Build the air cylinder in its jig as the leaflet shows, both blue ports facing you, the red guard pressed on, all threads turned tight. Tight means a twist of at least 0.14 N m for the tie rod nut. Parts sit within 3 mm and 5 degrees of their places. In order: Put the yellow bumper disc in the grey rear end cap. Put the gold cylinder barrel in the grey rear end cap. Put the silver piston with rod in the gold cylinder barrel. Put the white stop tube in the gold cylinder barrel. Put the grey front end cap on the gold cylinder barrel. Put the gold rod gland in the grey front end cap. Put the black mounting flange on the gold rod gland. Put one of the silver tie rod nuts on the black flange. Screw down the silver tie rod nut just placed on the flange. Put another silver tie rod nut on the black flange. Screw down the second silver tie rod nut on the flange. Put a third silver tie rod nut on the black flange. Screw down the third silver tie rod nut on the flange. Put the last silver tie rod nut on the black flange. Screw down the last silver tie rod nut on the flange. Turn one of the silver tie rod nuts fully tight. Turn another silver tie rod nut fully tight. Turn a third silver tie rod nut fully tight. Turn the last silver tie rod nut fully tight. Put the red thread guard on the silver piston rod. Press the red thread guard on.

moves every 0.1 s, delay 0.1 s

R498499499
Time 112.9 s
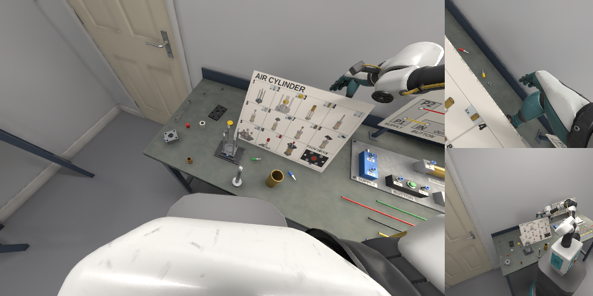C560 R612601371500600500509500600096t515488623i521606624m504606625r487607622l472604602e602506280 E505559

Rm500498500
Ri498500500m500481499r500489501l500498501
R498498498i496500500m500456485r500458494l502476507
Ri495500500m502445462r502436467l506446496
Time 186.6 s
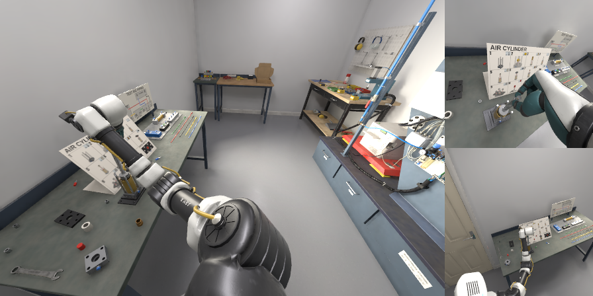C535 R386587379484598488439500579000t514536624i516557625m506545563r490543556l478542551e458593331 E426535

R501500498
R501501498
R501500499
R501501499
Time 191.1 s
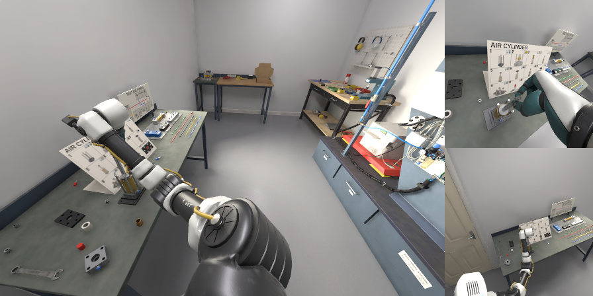C535 R386590379483598488439499579000t515536624i516557625m506545563r490543556l478542551e459595331 E426535

hold
hold
R501497498
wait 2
R501495498
R501493498
R500491498
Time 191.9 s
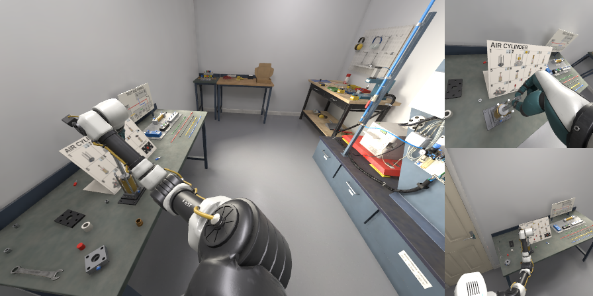C535 R386590379484598488439500579000t515536624i516557625m506545563r490543556l478542551e459595331 E426535

R501490498
R501491498
R501492499
hold
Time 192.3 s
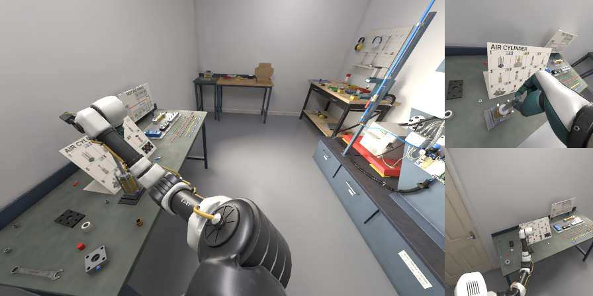C535 R386587379484598488439499579000t515536624i516557625m506545563r490543556l478542551e458593331 E426535

hold
hold
hold
hold
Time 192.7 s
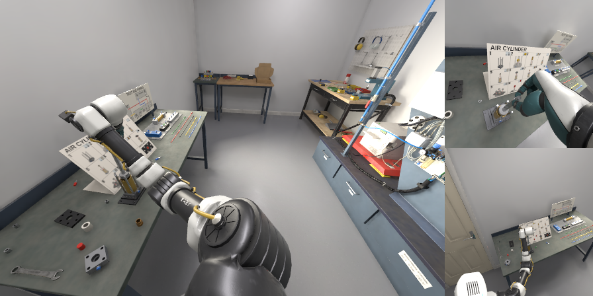C535 R386586379484598488439499579000t515536624i516557625m506545563r490543556l478542551e458593331 E426535

hold
hold
hold
R501498498
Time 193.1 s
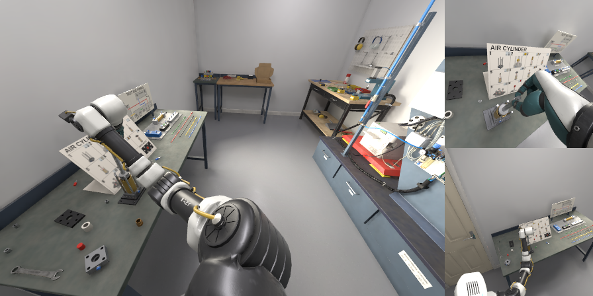C535 R386586379484598488439499579000t515536624i516557625m506545563r490543556l478542551e458593331 E426535

hold
R501499498
R501499498
R501500498
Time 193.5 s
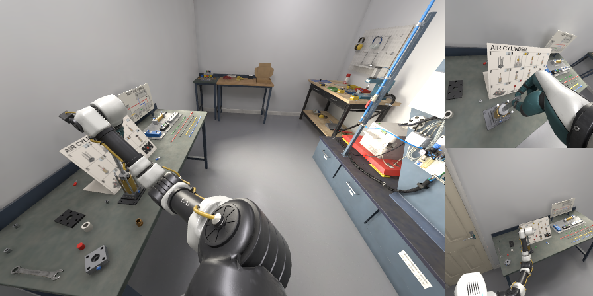C535 R386587379484598488439500579000t515536624i516557625m506545563r490543556l478542551e458593331 E426535

R501500498
R501500498
R501500498
R501501499
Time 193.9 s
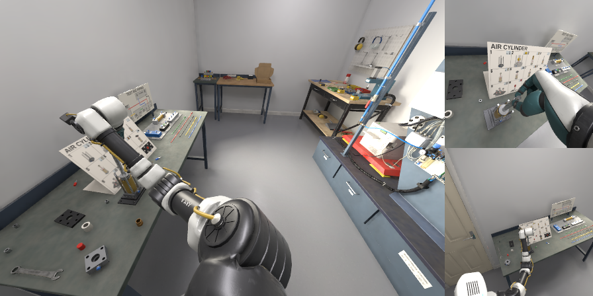C535 R386588379484598488439500579000t515536624i516557625m506545563r490543556l478542551e458594331 E426535

R501501499
R501501499
R501500498
R501499498
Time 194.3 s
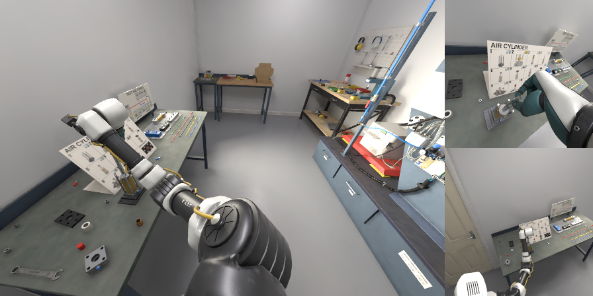C535 R386590379484598488439500579000t515536624i516557625m506545563r490543556l478542551e459595331 E426535

hold
hold
R501501498500499500500t503515495i502487495
R500505497500498500500i503486495
R500512497500498500500
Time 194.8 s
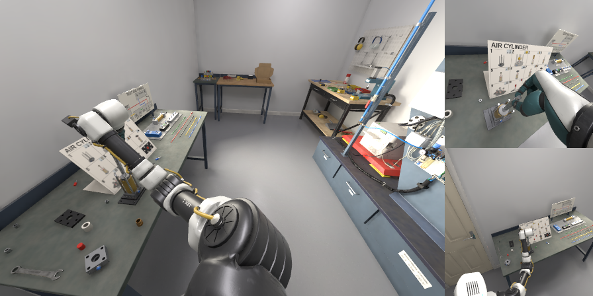C535 R386590379483598488438499578000t516537624i516557625m506545563r490543556l478542551e459595331 E426535

R501519497i502485495
R501523499t500510496i501489495
R501521499t499511496
R501527498
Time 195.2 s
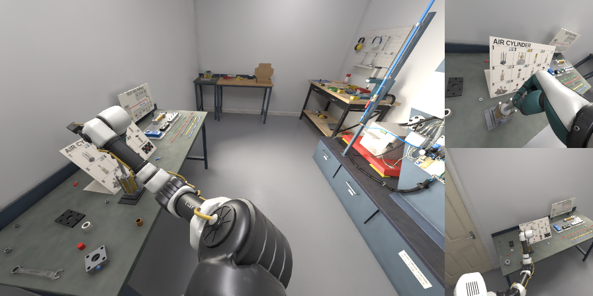C535 R385596379483598488437498578000t517541623i517551623m507545561r490543556l478542551e462599331 E426535

R500529498m500500502
R500529499i502490496
R501529499t498513495
R501531500
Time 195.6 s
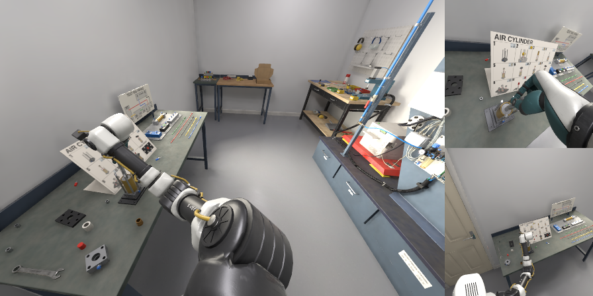C535 R385601379482598489437497578000t523539623i518550623m506545559r490543556l478542551e464601332 E426535

R501529500
R501520499
R501520498
R502513499
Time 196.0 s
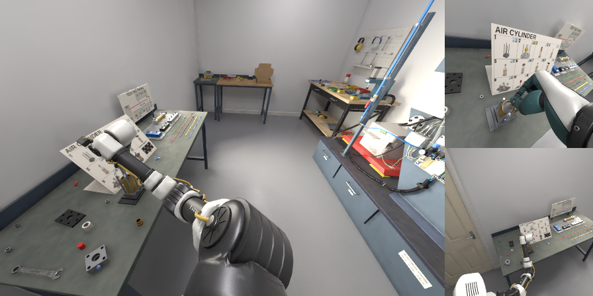C535 R385607379482598488437498578000t523540623i518550623m506546560r490543556l478542551e466604331 E426535

R502507499
R501503499
R501500499
R501500499
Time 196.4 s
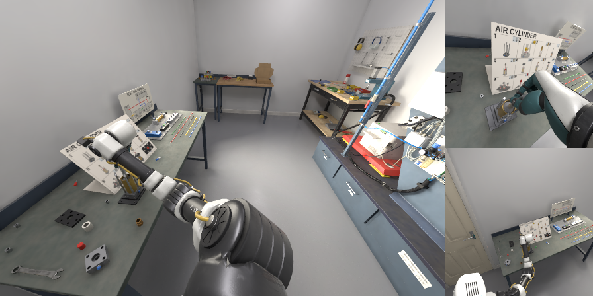C535 R385607379483598487437499578000t523540623i518550623m506546560r490543556l478542551e467604330 E426535

hold
hold
R501497498500500500500
hold
Rt495513495i501490495
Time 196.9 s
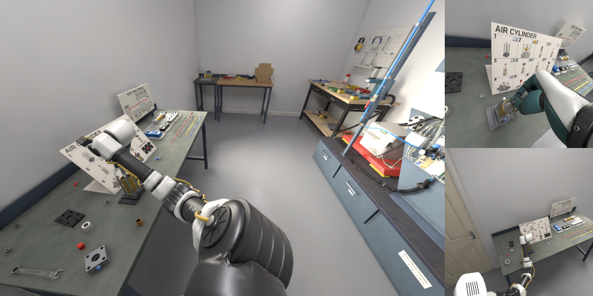C535 R385607378482597487437499578000t522540623i518550623m506546561r490543556l478542551e467604330 E426535

hold
hold
R501497498500500500500
hold
hold
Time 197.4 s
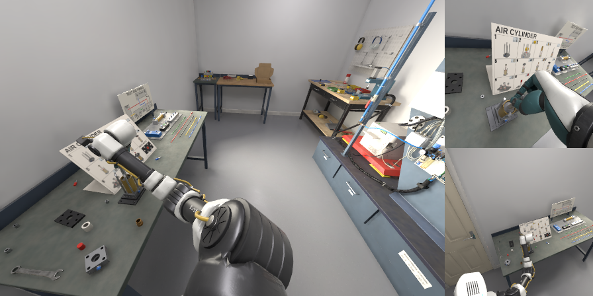C535 R385607378482597486437499578000t522540623i517550623m506546561r490543556l478542551e467604330 E426535

hold
R501497498500500500500
hold
Rt496512495i502490496
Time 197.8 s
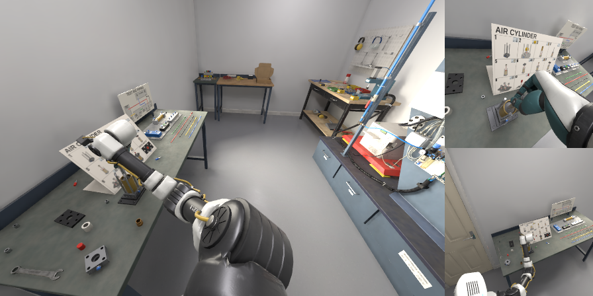C535 R385607378481597486437499578000t522540623i517550623m506546561r490543556l478542551e467604330 E426535

hold
R501498499t496510496i501492497
Rt499504499i500497499m500500501
Rt500498500i499502500m500501500
Rt500496500i499504500m500501500
Rt499495500i499506500m500499500
Rt497492501i499511501m500497504r500499504l500499503
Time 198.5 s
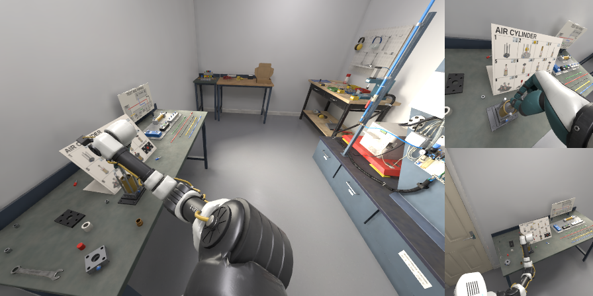C535 R385607378481597486437499578000t522537623i517553624m506547561r490543556l478542551e467604330 E426535

Rt494491501i499512501m500497509
Rt494493501i499509502m500498511r500498507l501498506
Rt495496500i499504501
Rt498500500m500500508r500501503l500500503
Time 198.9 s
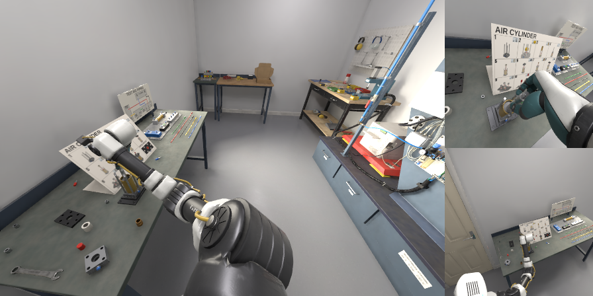C535 R385607378482597486437499578012t516527624i515566626m506543572r490541562l479540557e467604330 E426535

Rm500501508r500500502l500500502
Rr500500502l500500502
Rm500501504r500499503
Rm500501503r500499501
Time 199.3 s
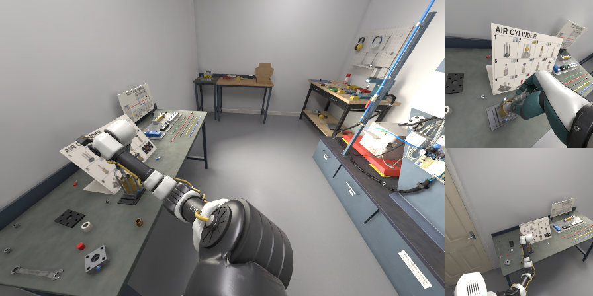C535 R385607378482597486437499578012t516528624i515566625m506544580r490541566l478540559e467604330 E426535

R501498498t500498500i500503500r500499501
R503496498m499499500
R505491497
R505482497m500498497
R503474496t500499500m500499497
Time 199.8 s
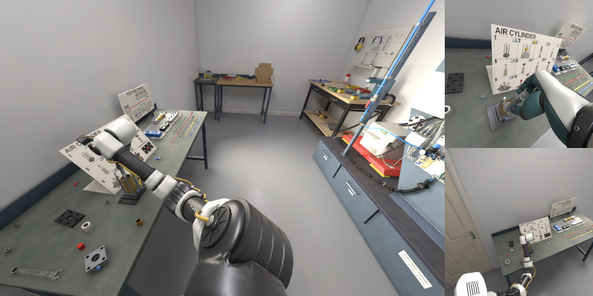C535 R386605378482597486437499578015t515526624i515568625m506544581r490540566l478540559e468604330 E426535

R502469496501500499500m500500497
R501469497502500497500m500499498
R500471497505500493500m500499498
R500476497507499491500m500500498
